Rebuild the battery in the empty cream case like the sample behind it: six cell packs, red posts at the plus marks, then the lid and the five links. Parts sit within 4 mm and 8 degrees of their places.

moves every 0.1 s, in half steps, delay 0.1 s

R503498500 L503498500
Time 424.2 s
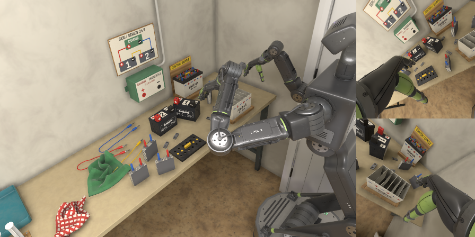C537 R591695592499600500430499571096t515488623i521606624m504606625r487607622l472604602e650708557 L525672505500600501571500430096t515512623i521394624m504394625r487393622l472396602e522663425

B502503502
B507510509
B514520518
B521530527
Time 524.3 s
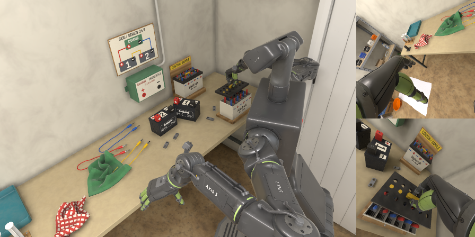C537 R559707596500600500433500574003t515533624i516556626m506545563r490543556l478542551e646667549 L470680378500600500599500489096t515512623i521394624m504394625r487393622l472396602e544631317

R497498498
R494500498
hold
hold
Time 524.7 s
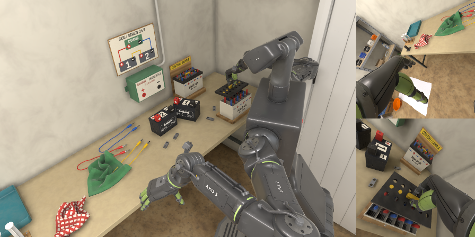C537 R559707595500600500433500574003t515533624i516556626m506545563r490543556l478542551e646667549 L470680378500600500599500489096t515512623i521394624m504394625r487393622l472396602e544631317

hold
R506500492
R512502484
R520508477
R523512472500502500500
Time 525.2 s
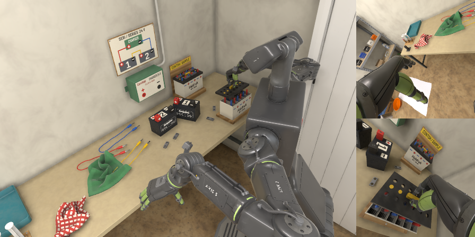C537 R560708594500600500433500574003t515533624i516556626m506545563r490543556l478542551e647667548 L470680378500600500599500489096t515512623i521394624m504394625r487393622l472396602e544631317

R518518479
R510522487e509510484
R502522494e504510491
R498520499
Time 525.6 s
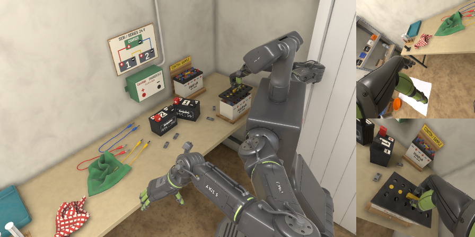C537 R564712589500600500434500575003t515533624i516556626m506545563r490543556l478542551e651669543 L470680378500600500599500489096t515512623i521394624m504394625r487393622l472396602e544631317

R499522502
R498524499
R498522499
R498518499
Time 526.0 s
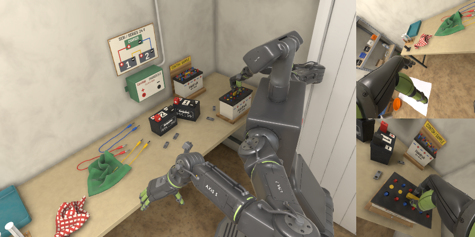C537 R564717589500600500434500575003t515533624i516556626m506545563r490543556l478542551e651670542 L470680378500600500599500489096t515512623i521394624m504394625r487393622l472396602e544631317

R499512502t502517494
R499506502
R497502500
hold
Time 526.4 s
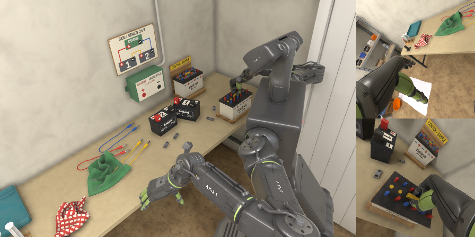C537 R564720589499600501434499575003t515532624i516555626m506545563r490543556l478542551e651670542 L470680378500600500599500489096t515512623i521394624m504394625r487393622l472396602e544631317

hold
Rt501509498i501491497
Rt499500500i500500501
R500500500t500498500i500502500
R500498500t500496499i499504499
R499492502t501490500i499513499m500500502r500499502l500499501
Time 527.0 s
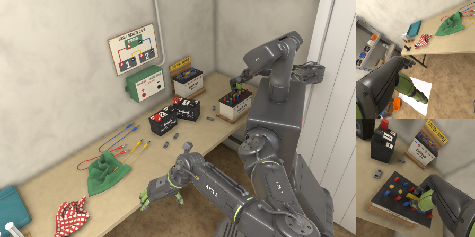C537 R564720589500600500434499575006t515530625i516557627m506545563r490543556l478542551e651670542 L470680378500600500599500489096t515512623i521394624m504394625r487393622l472396602e544631317

R497484500t500479500i499528497m500497504r500497503l501498505
R497472500t500472500i499532498m500499507r500499505l500499504e500502500
R496462499500498500500t500482500i500521499m500500506r500499503l501498504e496504502
R486456495500492500500m500501506r500500502l501499504
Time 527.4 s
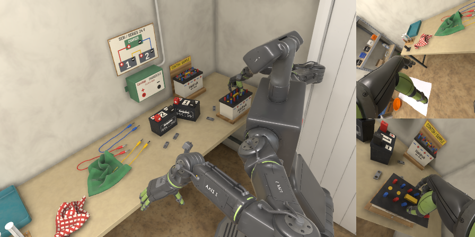C537 R564716589500600500434499575045t515505625i514587625m506543569r490541560l478540555e651669542 L470680378500600500599500489096t515512623i521394624m504394625r487393622l472396602e544631317

R474454488500486500500i501501501m500500504r500500502l501500504
R454460478498474499500m500500503r500500502
R433470470498462499500r500500502
R411482459500448500500r500500502l500500501e449478555
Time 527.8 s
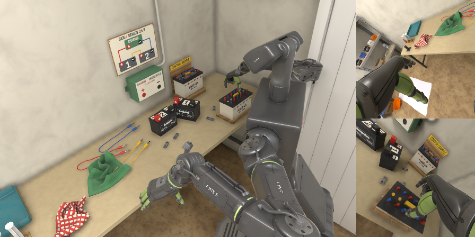C537 R557707586500600500423500564051t515502625i515591626m506543574r490541563l479539559e649667546 L470680378500600500599500489096t515512623i521394624m504394625r487393622l472396602e544631317

R395492449500438500500r500500502e442472561
R386498445499434502500r500500502e424460568
R383502443499432502500e409450569
R383502443500430500500r500499501
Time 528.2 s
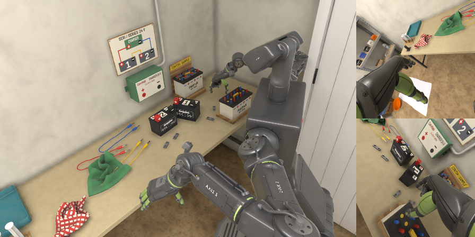C537 R535706575500600500403500523051t515502625i515591626m506543574r490541565l479539560e636660559 L470680378500600500599500489096t515512623i521394624m504394625r487393622l472396602e544631317

R384502441500430500500
R384502441499430502500
R383502443499430502500e354444531
R382500444499432502500
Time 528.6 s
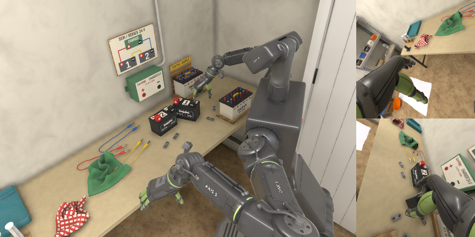C537 R510706562501600500404501470051t515502625i515591626m506543574r490540566l479539560e610648571 L469680378500600500599500489096t515512623i521394624m504394625r487393622l472396602e544631317

R383498445499432502500
R389502442500432500500
R393500443500434503500
R409500452499444502500
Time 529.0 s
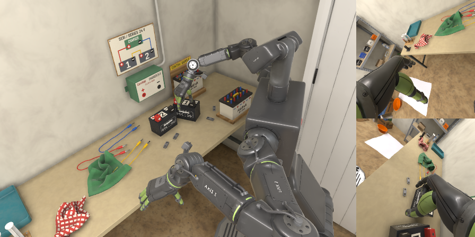C537 R485707550501600500431501428051t515502625i515591626m506543574r490540566l479539560e576643572 L469680378500600500599500489096t515512623i521394624m504394625r487393622l472396602e544631317

R429500462499456502500e394512458
R452498474500470503500
R472496484500480503500
R489498494
